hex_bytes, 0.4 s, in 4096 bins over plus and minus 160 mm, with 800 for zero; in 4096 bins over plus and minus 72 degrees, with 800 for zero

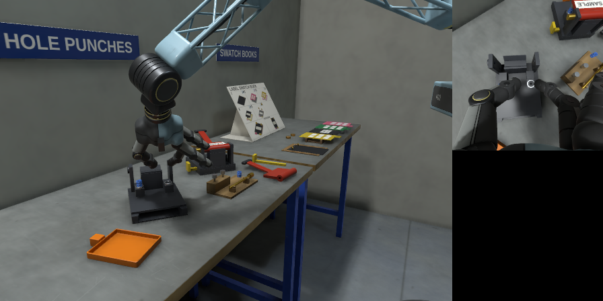R -176 251 811, -11 81 57, 97 -2 23, 26, tips 0 -25 176, 30 124 157, 0 23 178, -30 122 160. Base. Camera 378, 0 26 96, 100 1 0

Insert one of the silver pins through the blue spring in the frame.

873C538908658737ACD4280080080080080E7F280080080080081B7E1800800800
